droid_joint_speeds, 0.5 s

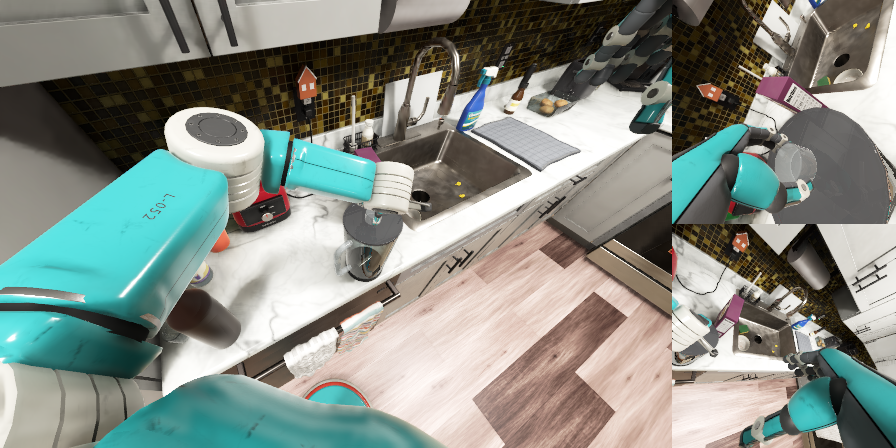R joints 117 40 -61 108 -92 113 -114, 301 -106 501, 0 0 -100, 100 0 0, 63, tips 10 -8 81, 14 69 82, 3 70 83, -8 70 80, -19 69 68. L joints 91 17 -109 88 51 -75 102, 410 38 213, 0 1 -100, -94 -33 0, 28, tips 11 -11 82, 16 -49 83, 4 -49 82, -6 -28 37, -15 -28 34. Torso joints 555. Camera 96 22 560, 60 18 -78, 29 -96 0

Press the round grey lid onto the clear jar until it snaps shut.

[0.00, 0.00, 0.01, 0.01, 0.01, 0.01, 0.01, 0.00, 0.000, 0.000, 0.000, 0.000, 0.000, 0.000, 0.000, 0.000, 0.000, 0.000, 0.000, 0.000, 0.000, 0.000, 0.000, 0.01, 0.01, 0.01, 0.02, 0.01, -0.02, 0.00, 0.77, -0.005, 0.019, 0.004, 0.001, -0.007, 0.002, 0.000, -0.008, 0.002, 0.000, 0.000, 0.002, 0.002, 0.002, 0.002, 0.000]
